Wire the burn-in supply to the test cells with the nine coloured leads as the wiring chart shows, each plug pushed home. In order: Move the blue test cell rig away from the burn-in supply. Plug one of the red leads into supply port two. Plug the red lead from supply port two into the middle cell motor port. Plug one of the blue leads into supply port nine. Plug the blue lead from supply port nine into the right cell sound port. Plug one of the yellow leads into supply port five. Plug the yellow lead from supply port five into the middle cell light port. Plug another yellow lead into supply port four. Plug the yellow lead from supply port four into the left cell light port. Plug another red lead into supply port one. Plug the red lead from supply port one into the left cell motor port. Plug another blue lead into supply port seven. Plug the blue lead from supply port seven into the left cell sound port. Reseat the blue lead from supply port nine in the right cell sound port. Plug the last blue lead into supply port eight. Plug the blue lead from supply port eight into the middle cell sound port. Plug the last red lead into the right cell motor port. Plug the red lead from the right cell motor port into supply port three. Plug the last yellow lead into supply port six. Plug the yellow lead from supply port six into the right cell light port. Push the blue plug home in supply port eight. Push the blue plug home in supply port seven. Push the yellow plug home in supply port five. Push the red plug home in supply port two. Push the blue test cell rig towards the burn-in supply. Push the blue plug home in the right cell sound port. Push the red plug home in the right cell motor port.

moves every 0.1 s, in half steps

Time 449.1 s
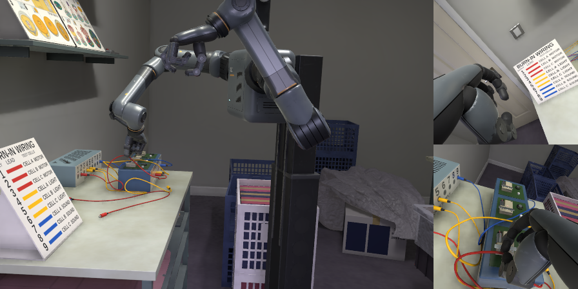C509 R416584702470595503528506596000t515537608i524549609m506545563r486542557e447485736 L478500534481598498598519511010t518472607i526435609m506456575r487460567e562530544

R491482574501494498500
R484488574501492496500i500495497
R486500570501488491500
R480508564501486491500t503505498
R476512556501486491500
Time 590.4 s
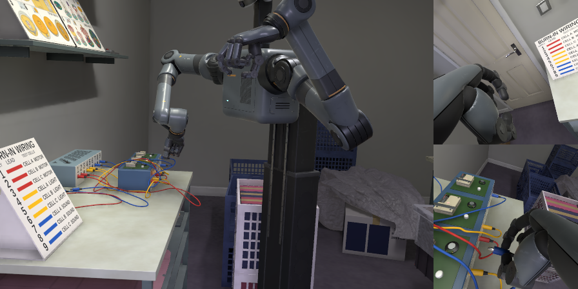C509 R454589715467595500524508597000t517534608i525555610m506545564r486543557e453489754 L513500521482598494592519535010t518472607i526435609m506456575r487460567e591530551

R529580532497492498500
R518582527497492498500
R511572520497494498500
R509556516496494499500
R506530509
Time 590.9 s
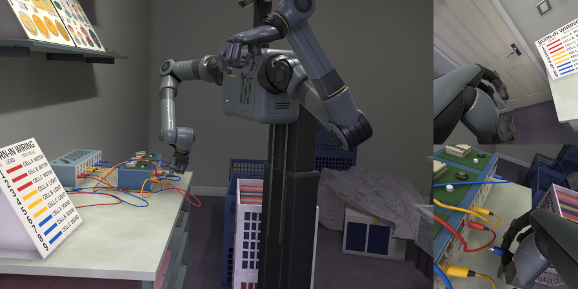C509 R459608721468595495519511598000t517534608i525555610m506545564r486543557e452499753 L513500521482598494592519535010t518472607i526435609m506456575r487460567e591530550

L500500500
R501500498t503511494i499489492m500500499r500500499
Rt502507497i499492495
R498500499t502506498i500494496
Rt502506497
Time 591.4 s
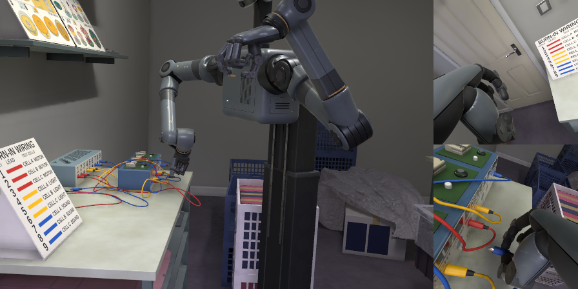C509 R459609721468595495519511598000t517534608i525555610m506545563r486543556e452499752 L513500520482598494592519535010t518472607i526435609m506456575r487460567e591530550

R484494501499500497500t502509496i499491494
R466486501499502494500t502510495i499490493
R458488501t502511495
R460496502499500497500
R473508501499500497500
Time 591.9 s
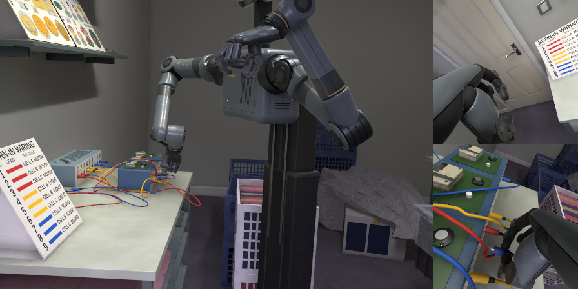C509 R450607721472596495520511597000t517534608i525555610m506545563r486543556e453495753 L513500521482598493592519535010t518472607i526435609m506456575r487460567e591530550

R486520500
R496518499
hold
hold
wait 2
R497502501501502503500
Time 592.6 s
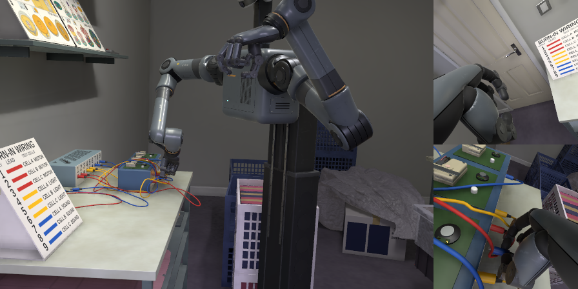C509 R449610721472596495520511597000t517534608i525555610m506545563r486543556e452497752 L513500521482598494592519535010t518472607i526435609m506456575r487460567e591530550

R494504501501504506500
R493502500499504504500
R491502499501504503500
R488500499
R487500498
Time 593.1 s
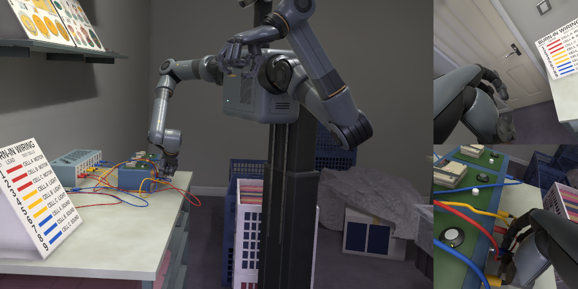C509 R447610721469595496523511597000t516534608i525555610m506545563r486543556e452498752 L513500521482598494592519535010t518472607i526435609m506456575r487460567e591530550

Rt503513494i499488492
R491502499t504515493i499486491 L500500500
R491502499t504516491i499484489
Rt505518490i499482488
Rt505521488i498480485
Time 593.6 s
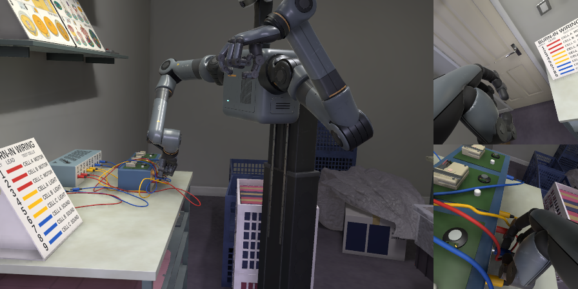C509 R447610721469595496523511597000t515535607i525555610m506545563r486543556e451498752 L513500521482598493592519535010t518472607i526435609m506456575r487460567e591531551

R489500498499498497500
R487498498500498493500
R485498497t506521488
R483500496
R479500495
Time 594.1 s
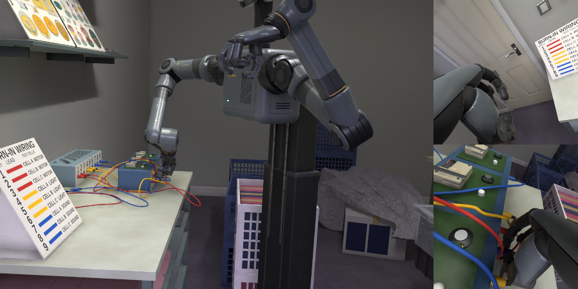C509 R446610721472596496523510597000t514537607i525556610m506545563r486543556e451498752 L513500521482598493592519535010t518472607i526435609m506456575r487460567e591531551

R473500494
R473500494
R477500494
R489500498
R498502499t508519489i499479484
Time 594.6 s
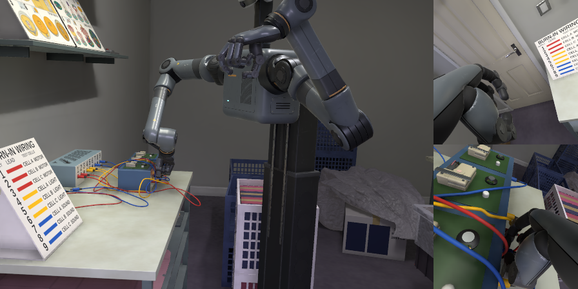C509 R444610721472596496523510597000t513538607i525556610m506545563r486543556e451497752 L513500521482598493592519535010t518472607i526435609m506456575r487460567e591531550

R500502500t507514493i499484489m500499503r500499503
Rt505503498i500496496m500498507r500499505
R499502502498500499500t504495501i501504499m500501508r500497507 L497500501
Rt504494501i501505499m500501508r500498507
R497502501t504494501i501506500m500500506r500500506
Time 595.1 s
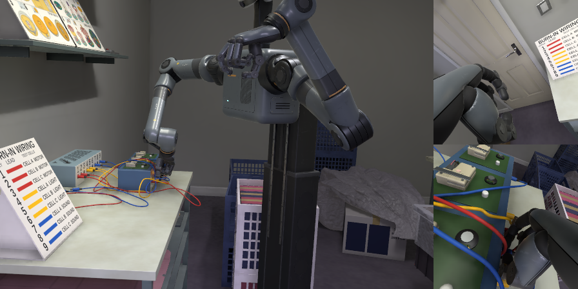C509 R444610720472596496523511597000t516535607i525557608m506545571r487540563e451497752 L513500520482598494592519535010t518472607i526435609m506456575r487460567e591530550

Rm500499504r500500504
Rt501496501i500505501
R499500502t501495501i501506501
R502486504t500491502i501510501
R509472504t500492501i501510501
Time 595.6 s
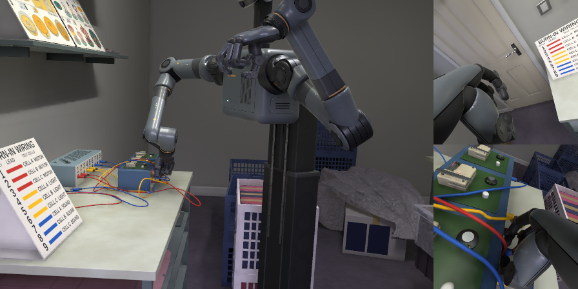C509 R444608720472596496523511597009t519528608i525563609m506544575r487540567e452496752 L513500520482598494592519535010t518472607i526435609m506456575r487460567e591530550

R532468503t499498499
R558472501t499502499i500501500
R565478501i500497500
R555482501i499496500e501494498
R532492500e498498499
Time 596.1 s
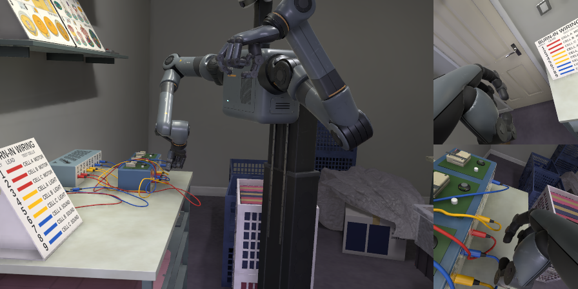C509 R457601721472596496523511597012t518527608i526567609m506544575r487540567e455492755 L513500521482598494592519535010t518472607i526435609m506456575r487460567e591530550

R507498497i500498500 L500500500
Rt500501500
R500500500 L500500500
hold
hold
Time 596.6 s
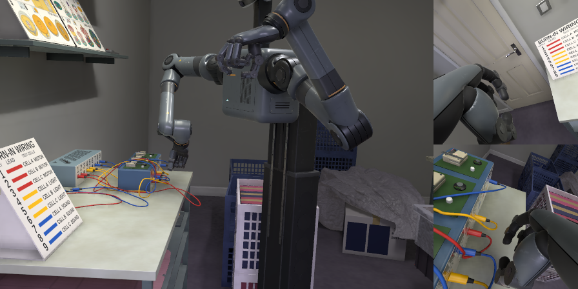C509 R458601721472596496523511597010t518528608i526565609m506544575r487540567e455493755 L513500521482598494592519535010t518472607i526435609m506456575r487460567e591530551

R502500501
hold
R502500501
R502500501 L499500502
hold
L500500500
R501486503t500493500i501506500
R502460504t499489501i501510500
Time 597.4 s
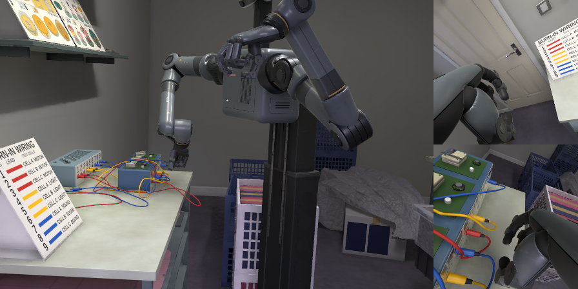C509 R459600721472596496523511597012t518527608i526566609m506544575r487540567e455492756 L513500521482598494592519535010t518472607i526435609m506456575r487460567e591530551

R500440522503496499500
R494432552504492498500t500495500
R484450581502486497500
R473484603503480495500
R471506613507478493500
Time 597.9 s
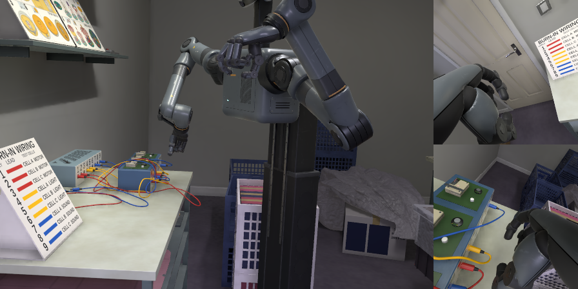C509 R456587737475597495513508599025t517518608i527575609m506544575r487540567e475472765 L513500520482598494592519535010t518472607i526435609m506456575r487460567e591530551

R468510614507478493500
R472508597506482495500
R482504572505488496500e529484503
R490502544503492499500
R496500517
